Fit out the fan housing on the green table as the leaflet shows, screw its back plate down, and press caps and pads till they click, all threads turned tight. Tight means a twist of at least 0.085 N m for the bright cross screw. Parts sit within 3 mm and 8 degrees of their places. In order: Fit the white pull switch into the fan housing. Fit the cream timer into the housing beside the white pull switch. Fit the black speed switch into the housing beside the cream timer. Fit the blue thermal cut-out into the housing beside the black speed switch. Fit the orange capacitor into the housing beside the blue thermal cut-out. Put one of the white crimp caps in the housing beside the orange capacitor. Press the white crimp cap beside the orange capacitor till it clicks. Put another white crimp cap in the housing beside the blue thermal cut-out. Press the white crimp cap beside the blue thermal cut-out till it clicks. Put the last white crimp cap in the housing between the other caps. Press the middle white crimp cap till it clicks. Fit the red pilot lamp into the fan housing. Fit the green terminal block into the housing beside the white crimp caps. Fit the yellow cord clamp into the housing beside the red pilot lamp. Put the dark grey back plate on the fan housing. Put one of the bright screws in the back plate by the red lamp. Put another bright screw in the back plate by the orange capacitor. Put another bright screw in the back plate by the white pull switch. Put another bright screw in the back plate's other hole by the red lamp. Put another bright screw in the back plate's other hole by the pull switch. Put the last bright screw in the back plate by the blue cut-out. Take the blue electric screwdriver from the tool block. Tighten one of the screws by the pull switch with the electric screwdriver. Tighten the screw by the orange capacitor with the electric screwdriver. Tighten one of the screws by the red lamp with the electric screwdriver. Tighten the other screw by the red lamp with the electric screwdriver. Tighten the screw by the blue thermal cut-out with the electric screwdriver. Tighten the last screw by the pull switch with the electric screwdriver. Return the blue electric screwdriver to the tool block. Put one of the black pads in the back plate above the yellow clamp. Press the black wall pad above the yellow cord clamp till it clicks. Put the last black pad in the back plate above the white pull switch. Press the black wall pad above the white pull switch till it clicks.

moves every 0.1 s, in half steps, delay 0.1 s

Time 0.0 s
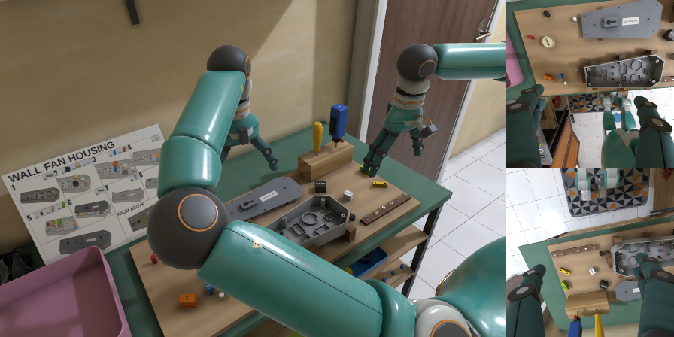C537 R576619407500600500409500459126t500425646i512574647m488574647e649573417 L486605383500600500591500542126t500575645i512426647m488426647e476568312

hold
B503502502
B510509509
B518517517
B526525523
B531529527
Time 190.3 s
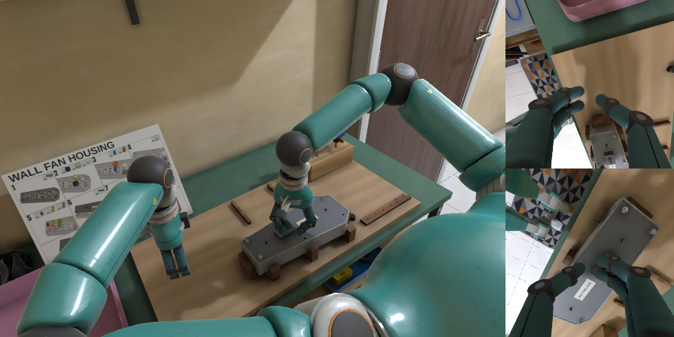C537 R515649386499600502408499539012t500485645i512515646m488514646e575578423 L450639354500600500474500597016t500517646i512484647m488485646e442583280

R594502552e602494540
R592502552e603500534
R592504552e605504527
R594506552498500499500
R592514552
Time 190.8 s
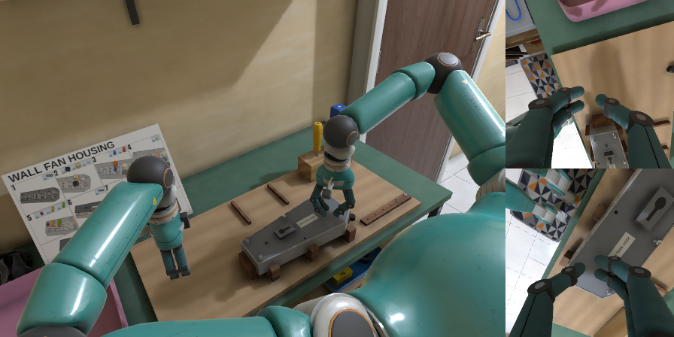C537 R541650400499600501408498539012t500485645i512515646m488514646e603578434 L450639354500600500474500597016t500517646i512484647m488485646e442583280

R590520551500500500500
R591524549
R590526551e613516485
R590526551
R588526550502500501500
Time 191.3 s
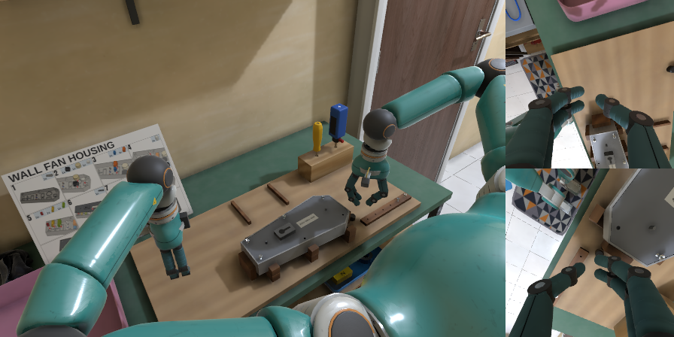C537 R564655413498600501408498539012t500485645i512515646m488514646e635584434 L450639354500600500474500597016t500517646i512484647m488485646e442583280

R590528551
R591528549500500500500
R587526548
R579524545
R556524532
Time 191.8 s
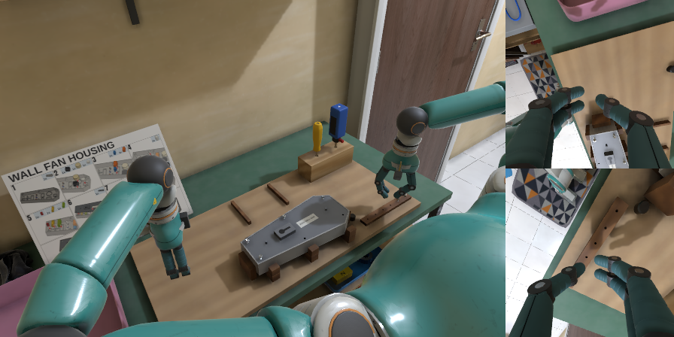C537 R589663426497600501408497539012t500485645i512515646m488514646e663590422 L450639354500600500474500597016t500517646i512484647m488485646e442583280

R532522518
R514514509
hold
hold
hold
hold
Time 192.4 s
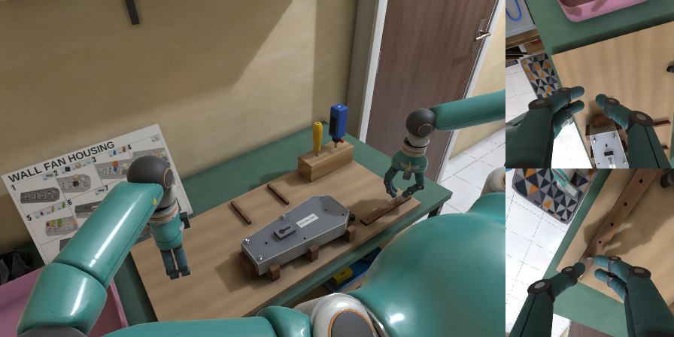C537 R597667431498600501408497539012t500485645i512515646m488514646e670591417 L450639354500600500474500597016t500517646i512484647m488485646e442583280

R500508500
R500516500501500503500
R500518500
R500516500
R500510500
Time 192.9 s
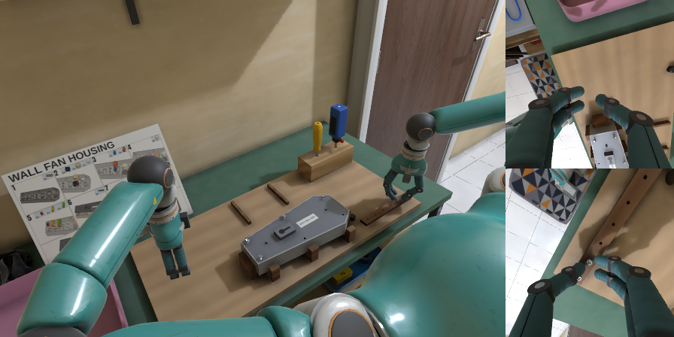C537 R597670431497600502408496539012t500485645i512515646m488514646e670592417 L450639354500600500474500597016t500517646i512484647m488485646e442583280

hold
R500504500t500499500
hold
Rt500503500i500497500m500497500
Ri500496500m500496500
hold
Rt500504500i500496500m500496500
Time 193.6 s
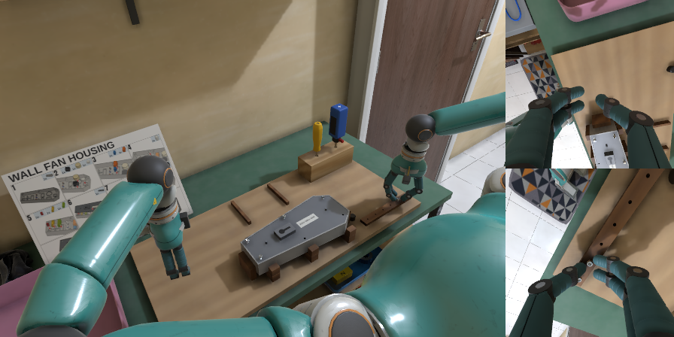C537 R597671431497600502408496539008t500487645i512512646m488512646e670592417 L450639354500600500474500597016t500517646i512484647m488485646e442583280

Ri500496500m500496500
Rt500504500i500496500m500496500
Rt500499500i500501500m500496500
Rt500501500i500499500m500500499
Rm500501500
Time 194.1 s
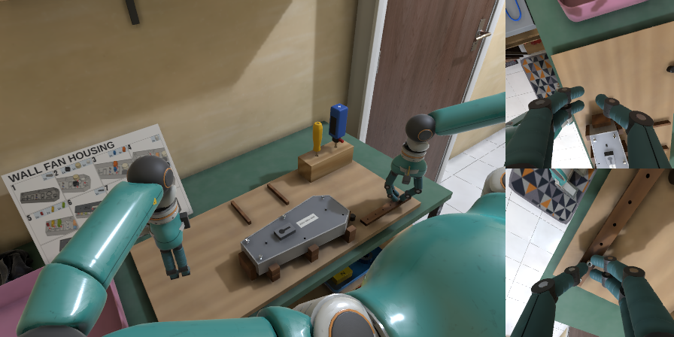C537 R597671431497600502408496539002t500489645i512510647m488506646e670592417 L450639354500600500474500597016t500517646i512484647m488485646e442583280

Rm500501500
hold
hold
R499498502
R499492502
R500486500i500498499
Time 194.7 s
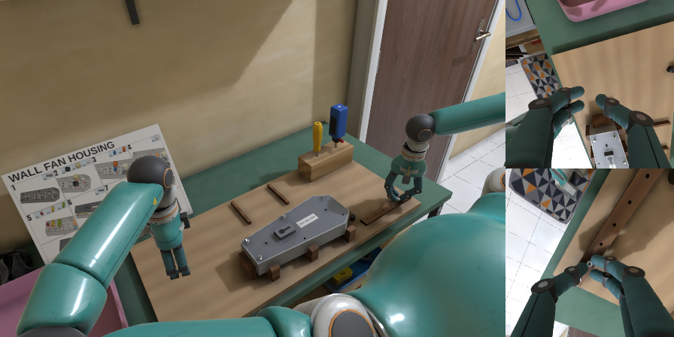C537 R597671431497600502408496539003t500489645i512510647m488507646e670592417 L450639354500600500474500597016t500517646i512484647m488485646e442583280

R499482497
R491476495
R478472490
R453470476
R432466464e439484543
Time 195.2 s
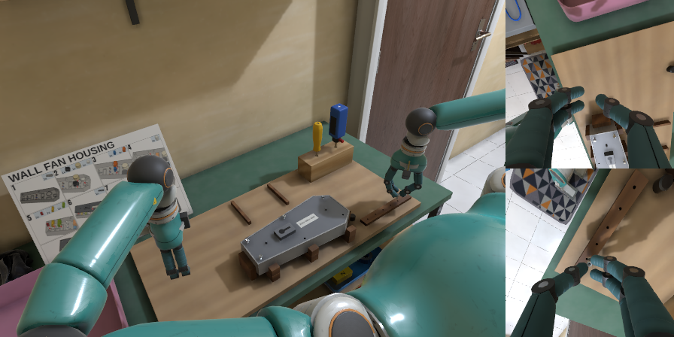C537 R595665430496600502408496539002t500489645i512509647m488507646e669591418 L450639354500600500474500597016t500517646i512484647m488485646e442583280

R422464458
R416464456
R417470454498500499500
R415472453
R413476452e394476531
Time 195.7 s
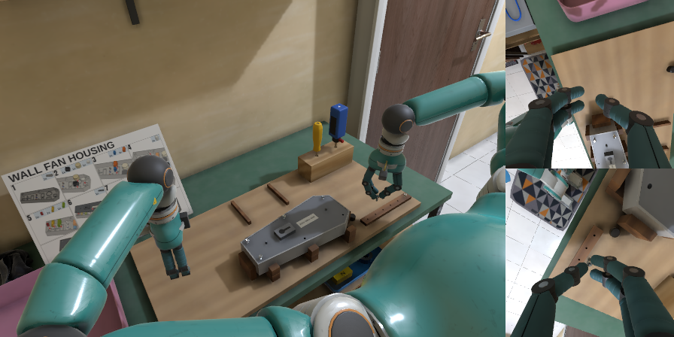C537 R574656419497600502408497539002t500489645i512509647m488507646e648586430 L450639354499600500474500597016t500517646i512484647m488485646e442583280

R415480453e394472520
R420482457
R432488464
R455502477i500499500
R481516489
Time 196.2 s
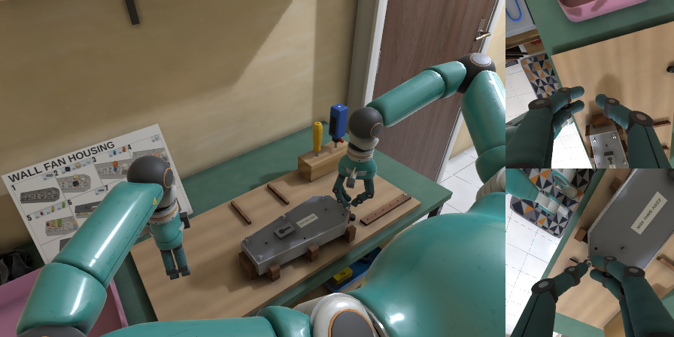C537 R552650407497600502408497539002t500489645i512509647m488507646e621580436 L450639354499600500474500597016t500517646i512484647m488485646e442583280

R497514497
hold
hold
R500500500
hold
hold
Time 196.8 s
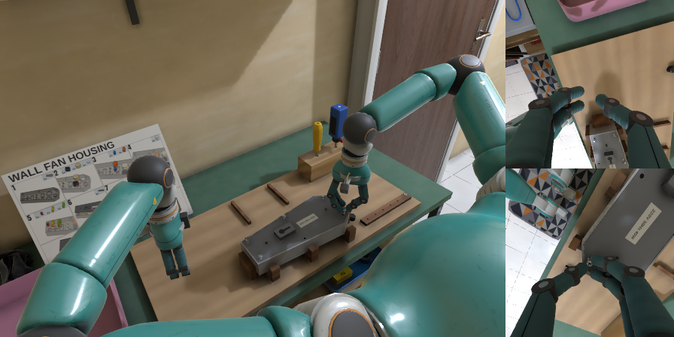C537 R549653405497600501408496539003t500489645i512510647m488507646e618581436 L450639354500600500474500597016t500517646i512484647m488485646e442583280

R499502502503500503500
R497504501505500504500
R499506502
R500508500
R500508500
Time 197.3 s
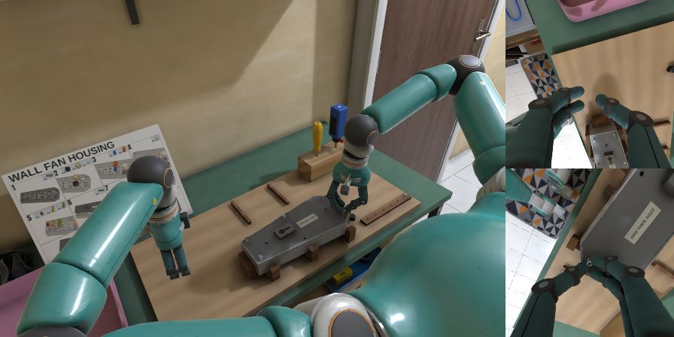C537 R549654406495600503408494539003t500489645i512510647m488507646e618581436 L450639354500600500474500597016t500517646i512484647m488485646e442583280

R500506500
R500506500
R500506500
hold
hold
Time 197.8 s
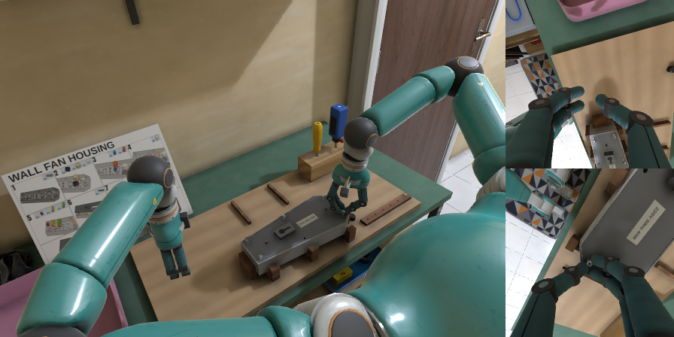C537 R549655406495600503408494539003t500489645i512510647m488507646e617582437 L450639354500600500474500597016t500517646i512484647m488485646e442583280

hold
R500502500i500499500
Rt500499500i500500501
Rt500498500i500502500m500502500
Rt500497500i500503500m500503500
Rt500496500i500504499m500505500
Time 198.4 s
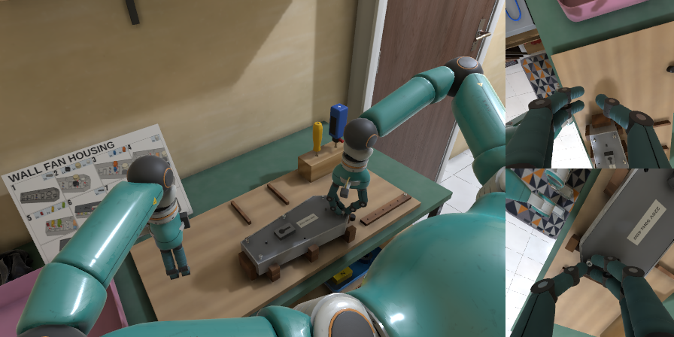C537 R549656406495600503408494539004t500488645i512511648m488508646e617582437 L450639354500600500474500597016t500517646i512484647m488485646e442583280

R500498500t500497500i500504499m500505500
R500486500m500504500
R500474500i500501500m500503500
R500480500
hold
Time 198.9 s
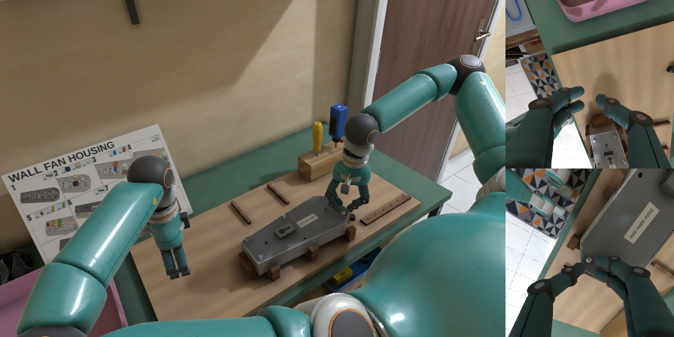C537 R549652406495600503408494539013t500484645i512515647m488514646e618581436 L450639354500600500474500597016t500517646i512484647m488485646e442583280

hold
R517500511
R537498520
R561498531
R578498542498500499500e601508482
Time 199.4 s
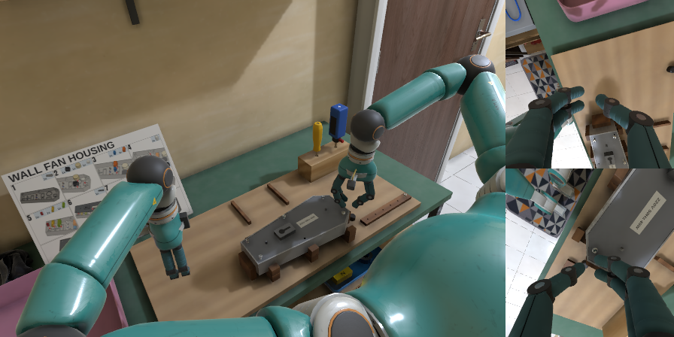C537 R555652409495600503408494539013t500484645i512515647m488514646e623581436 L450639354500600500474500597016t500517646i512484647m488485646e442583280

R589500548e613512472
R592504550e612518463
R592514550499500497500e606518456
R591522549
R587532548
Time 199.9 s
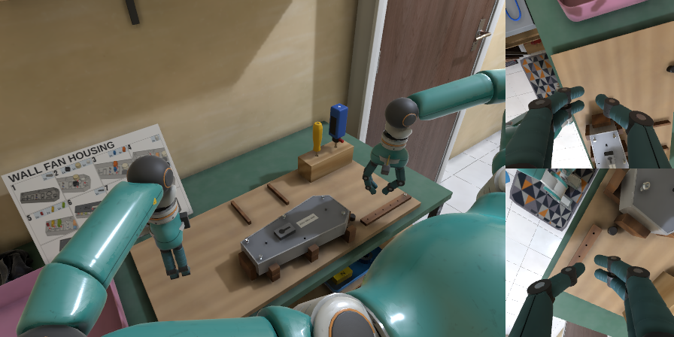C537 R579654422495600502408495539013t500484645i512515647m488514646e653585427 L450639354500600500474500597016t500517646i512484647m488485646e442583280

R585540547499500497500
R583544546
R576542543
R555536531
R530528516501500498500
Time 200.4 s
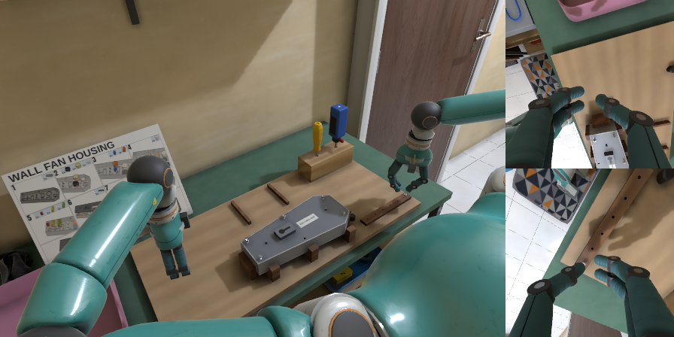C537 R602664434496600501408496539013t500484645i512515647m488514646e673591414 L450639354500600500474500597016t500517646i512484647m488485646e442583280

R512516507
hold
hold
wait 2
R500508500
R500514500
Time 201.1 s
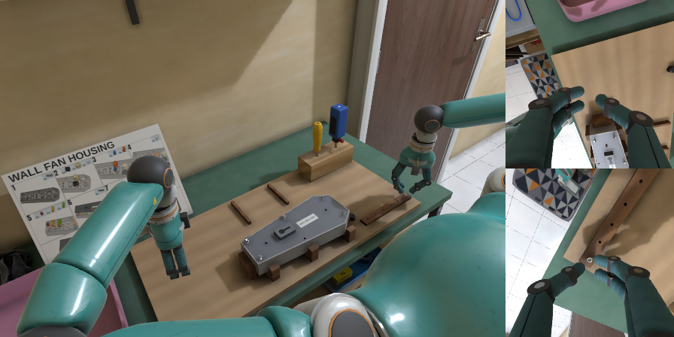C537 R604667435497600501408497539013t500484645i512515647m488514646e674591412 L450639354500600500474500597016t500517646i512484647m488485646e442583280

R500518500
R500518500
hold
R500504500
hold
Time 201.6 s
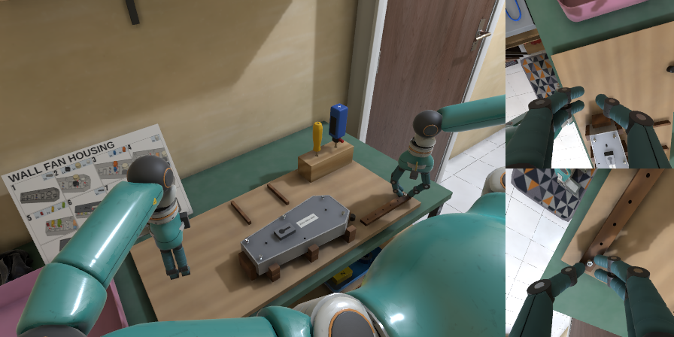C537 R604671435497600501408497539013t500485645i512515647m488514646e674592413 L450639354500600500474500597016t500517646i512484647m488485646e442583280

hold
Rt500504501i500494500m500496501
hold
Rt500504500m500496500
Rt500506500i500494500m500494500
Rt500506500i500499500m500494500
Rt500503500
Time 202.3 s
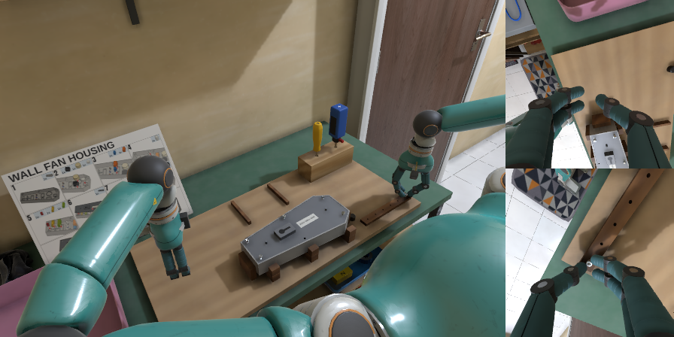C537 R604671435498600501408497539005t500488646i512509647m488510647e674592413 L450639354500600500474500597016t500517646i512484647m488485646e442583280

Rt500501499i500497499m500500499
hold
hold
hold
hold
